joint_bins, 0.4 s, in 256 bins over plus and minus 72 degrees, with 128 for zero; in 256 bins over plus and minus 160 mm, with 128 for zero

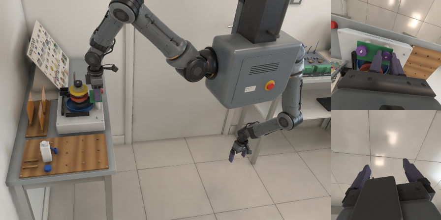R joints -22 10 -9 67 -8 -43 12, 170 -270 378, 0 0 -100, 11 -99 0, 94. L joints -9 138 -36 117 -30 25 -158, 300 565 931, 0 0 -100, -99 11 0, 26. Torso joints 348. Base. Camera -875 790 1777, 71 -35 -61, -39 -92 8

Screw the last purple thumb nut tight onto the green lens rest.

128 128 128 128 128 128 128 255 129 127 128 128 127 128 133 97 128 128 128 128
